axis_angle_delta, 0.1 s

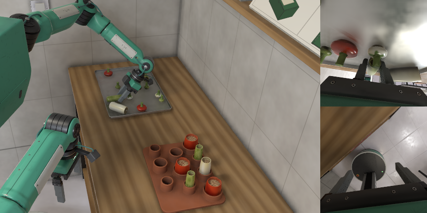R 396 -150 1040, 0 0 -100, 0 -100 0, 110. L 335 570 871, -55 -32 -78, 50 -86 0, 31. Base. Camera 767 -844 1854, -13 81 -57, 98 19 5

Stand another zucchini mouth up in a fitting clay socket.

right position: 0.0 0.0 0.0; rotation: 0.98 0.17 0.10 0.1
left position: 0.0 0.0 0.0; gripper: 2.4
base: 0.0 0.0 0.0
